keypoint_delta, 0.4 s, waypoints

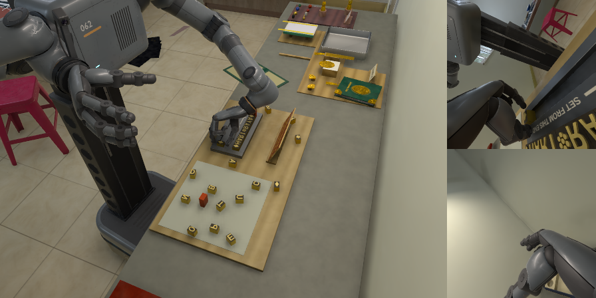R -150 327 421, 99 12 -11, -11 -4 -99, 96, tips 17 -13 122, 29 106 123, 6 107 125, -18 107 121. L -49 802 795, -24 84 -49, 97 19 -15, 19, tips 16 -22 123, 26 -71 125, 6 -44 72, -13 -40 64. Camera 849, -3 73 69, 100 5 0

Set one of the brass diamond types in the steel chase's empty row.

R500500500 L500491500505501499496499501t502505501i500500499m500500503r500500503
